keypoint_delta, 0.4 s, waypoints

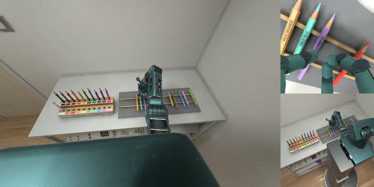R 51 650 480, 14 99 2, 99 -14 8, 12, tips 0 -26 152, 8 4 152, -8 4 153. Base. Head 85 52. Camera 717, 0 79 62, 100 0 0

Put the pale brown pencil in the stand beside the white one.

R502500500502500501494501500t500500500i500500500m500500501 B615500500 E499500
